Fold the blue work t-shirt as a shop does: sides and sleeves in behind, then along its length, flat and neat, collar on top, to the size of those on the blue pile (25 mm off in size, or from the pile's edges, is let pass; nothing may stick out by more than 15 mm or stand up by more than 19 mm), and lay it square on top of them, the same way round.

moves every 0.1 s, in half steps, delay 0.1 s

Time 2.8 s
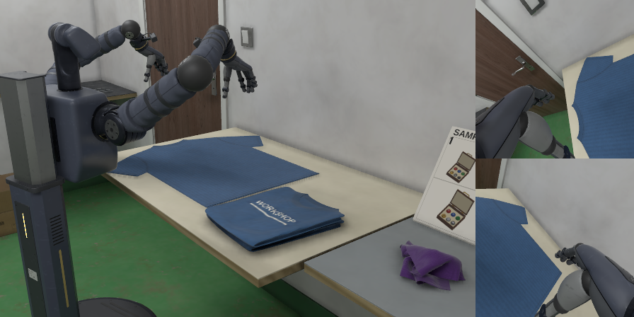C519 R497593693500600500560500580096t515488623i521606624m504606625r487607622l472604602e472560595 L417594782500600500440500420096t515512623i521394624m504394625r487393622l472396602e330579779

hold
R500496500 L500496500
R500484500e500484500 L500484500e500484500
R500468500e500466500 L500468500e500466500
R498454499e500456500 L498454499e500456500
R498446499e498454501 L498446499e502454499
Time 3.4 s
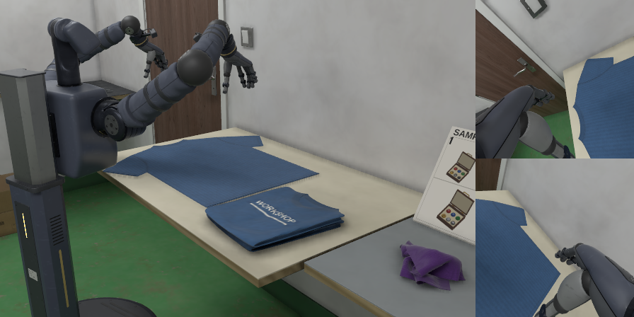C519 R497586693500600500560500580096t515488623i521606624m504606625r487607622l472604602e472553595 L417587782500600500440500420096t515512623i521394624m504394625r487393622l472396602e330573779

R500448500e498454501 L500450500e502454499
R500456500e498456501 L500456500e500456500
R500460500e500460500 L500460500e500458500
R500462500e500462500 L500462500e500460500
R500462500e500462500 L500462500e500462500
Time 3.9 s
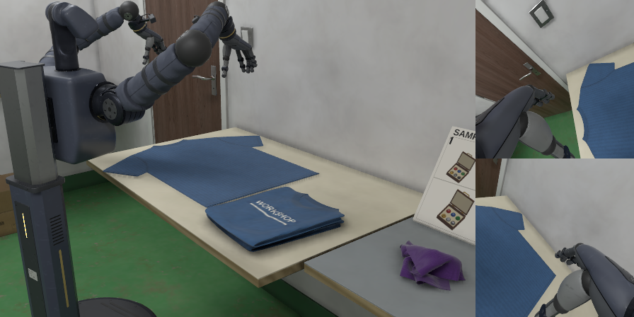C519 R497573693500600500560500580096t515488623i521606624m504606625r487607622l472604602e472541595 L417575782500600500440500420096t515512623i521394624m504394625r487393622l472396602e330560779

R500464500e500462500 L500464500e500464500
R500472500e503466497 L500474500e499468502
Re503480497 L500488500e497482503
hold
hold
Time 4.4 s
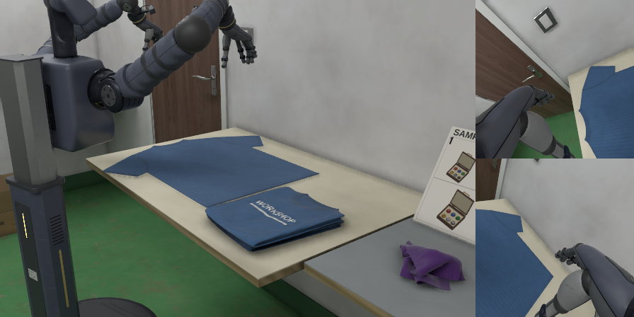C519 R497568693500600500560500580096t515488623i521606624m504606625r487607622l472604602e472535595 L417569782500600500440500420096t515512623i521394624m504394625r487393622l472396602e330554779

hold
hold
hold
B493500491
B480500476
R498496492 L498496492 B466501458
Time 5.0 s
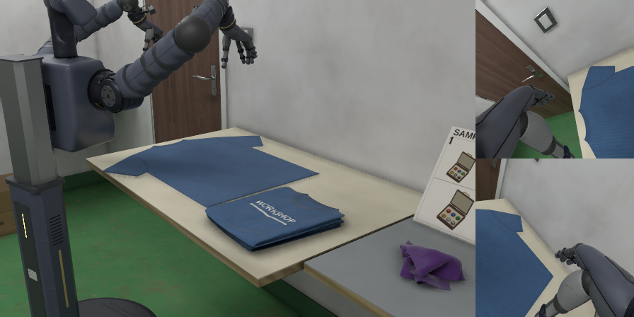C519 R497568690500600500561501579096t515488623i521606624m504606625r487607622l472604602e468535588 L418570781500600499439499421096t515512623i521394624m504394625r487393622l472396602e331554777

B456502444
R493494483 L495490483 B450503437
B449503438
L499502504 B453502445
B462502456
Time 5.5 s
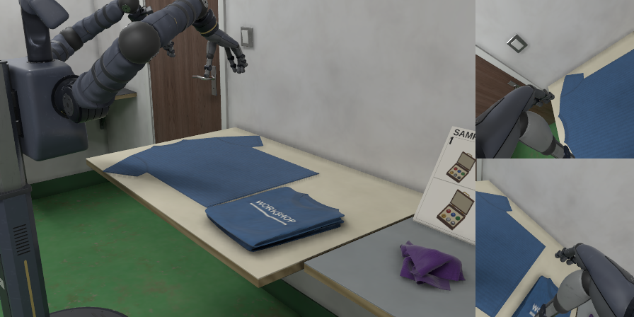C519 R484568638500600501577500564096t515488623i521606624m504606625r487607622l472604602e433535546 L427569744500600500423500436096t515512623i521394624m504394625r487393622l472396602e342554761

L501504510 B476501470
R504502507 L504504507 B490500489
R509504510 L507504511
hold
hold
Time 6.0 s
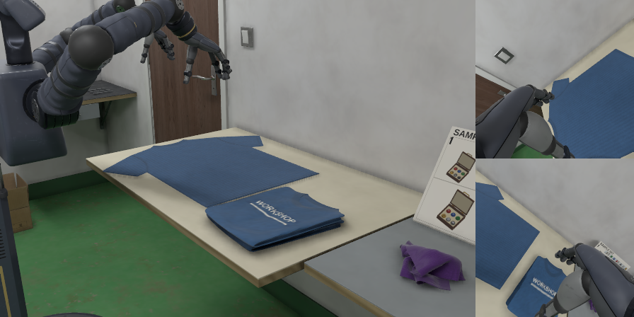C519 R477568624500600500581500558096t515488623i521606624m504606625r487607622l472604602e423535538 L428569733500600500419500442096t515512623i521394624m504394625r487393622l472396602e344554757

hold
hold
hold
hold
hold
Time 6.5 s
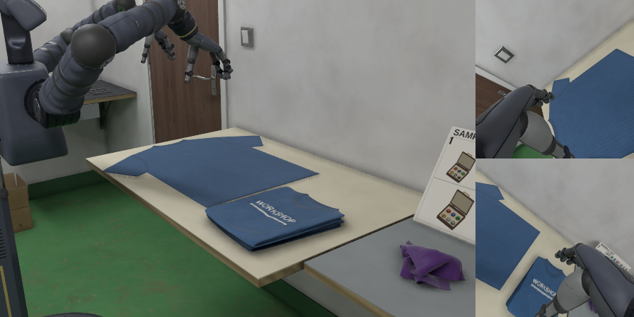C519 R477568624500600500581500558096t515488623i521606624m504606625r487607622l472604602e423535538 L427569733500600500419500442096t515512623i521394624m504394625r487393622l472396602e344554757

L498500501
hold
R501502496 L499498498
R507508488501504502500
R515518477503508503500
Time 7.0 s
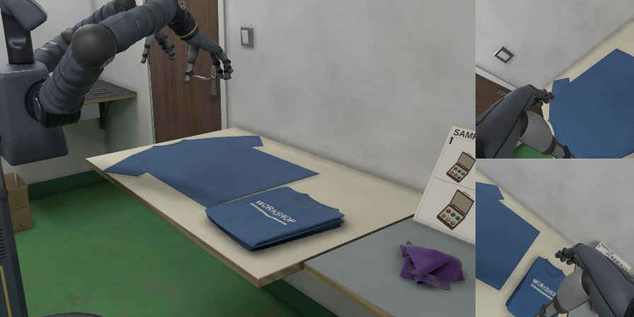C519 R477568623500600500582500558096t515488623i521606624m504606625r487607622l472604602e423535537 L427569733500600500419500442096t515512623i521394624m504394625r487393622l472396602e344554757

R522528465505512503500
R526540458505514505500
R527552453506516507500e512566470
R527566455506516509500e517580471
R527578462505516511500e518588474
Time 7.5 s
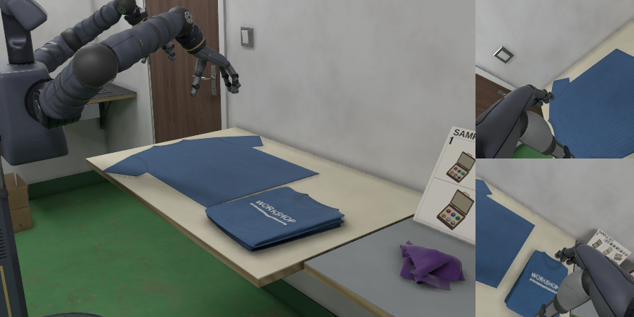C519 R483579613495600506588502547096t515488623i521606624m504606625r487607622l472604602e426551529 L427569733500600500419500442096t515512623i521394624m504394625r487393622l472396602e344554757

R523588471505516511500
R515598486505514511500
R509606502503510510500e525606499
R503616518498502507500e528610513
R496620532492494500500e525612524
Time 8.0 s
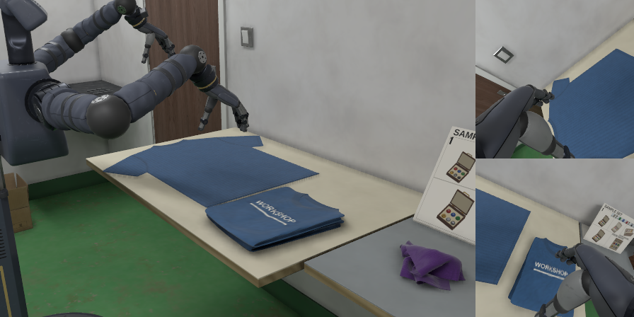C519 R488606609486598511593509536096t515488623i521606624m504606625r487607622l472604602e432580528 L428569733500600500419500442096t515512623i521394624m504394625r487393622l472396602e344554757

R488616549489490497500e527608536
R480602562490486494500e526602549
R472584572492484492500
R467570577493484489500
R465554578497484488500
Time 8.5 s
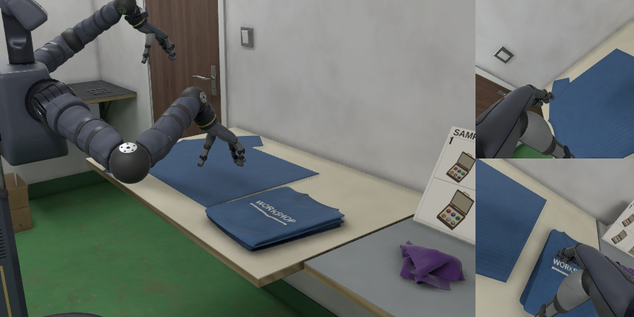C519 R483634625489599501588509546096t515488623i521606624m504606625r487607622l472604602e439607541 L428569733500600500419500442096t515512623i521394624m504394625r487393622l472396602e344554757

R466540574499486490500
R468528567499488490500e508554554
R472518557500490492500e506544546
R479510543500492494500e503530534
R485504527501494496500
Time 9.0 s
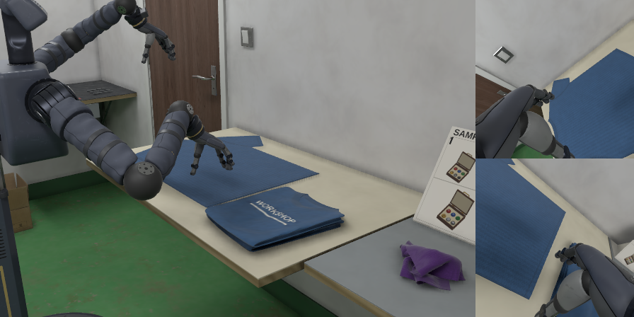C519 R475643643498600499582502556096t515488623i521606624m504606625r487607622l472604602e441620554 L428569733500600500419500442096t515512623i521394624m504394625r487393622l472396602e344554757

R491502513501496498500
hold
hold
R500504500t500503501i500497501m500497500r500497500l500498501 L487520499t500497501i500503501m500503500r500503500l500502501
R500508500t500511501i500489501m500488500r500488500l500491504 L475540499t500489501i500511501m500512500r500512500l500509504
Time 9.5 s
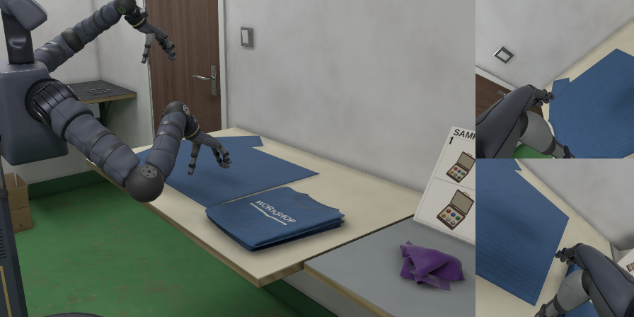C519 R474643646500600500581500558096t515488623i521606624m504606625r487607622l472604602e441621555 L427569733500600500419500442096t515512623i521394624m504394625r487393622l472396602e343555758

R498510501t500512501i500489501m500488500r500488500 L466552497t500488501i500511501m500512500r500512500
R500510500t500512500i500488500m500488500r500489500 L462558496t500487500i500512500m500512500r500512500
R500510500t500511500i500489500m500488500r500488500l501494503 L462562496t500489500i500511500m500512500r500512500l501506503
R500512500t500512500i500489500m500488500r500488500l501487503 L459566495t500488500i500511500m500512500r500512500l501513503
R500514500t500514500i500489500m500488500r500488500l501481503 L457572495t500486500i500511500m500512500r500512500l501519503
